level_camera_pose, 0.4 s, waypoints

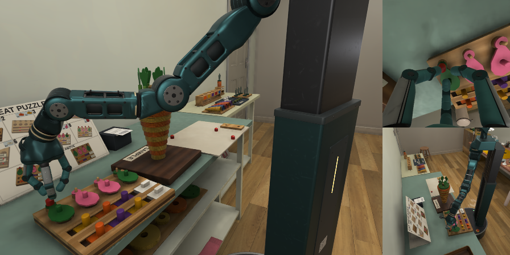R -382 339 550, 0 100 0, 100 0 2, 23, tips 0 -20 151, 17 10 151, -18 10 152. Base. Camera 1185, -1 30 95, 100 3 0
R404585388500600500600500502023t500500500i500500500m500500500 B500500500

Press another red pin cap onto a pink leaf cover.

R436582401500600500590500456037t500494501i507504501m494504501
